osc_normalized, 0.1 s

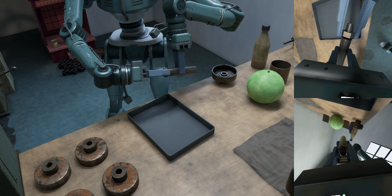R 517 195 992, -30 94 -13, -78 -32 -53, 32. L 497 247 991, 36 8 -93, -87 -33 -37, 27. Camera 1254 243 1445, -79 -13 -60, -10 99 -8

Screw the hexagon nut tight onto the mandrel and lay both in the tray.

[0.000, 0.000, 0.000, -0.103, 0.332, -0.037, 0.60, 0.000, 0.000, 0.000, 0.000, 0.000, 0.000, 1.00]
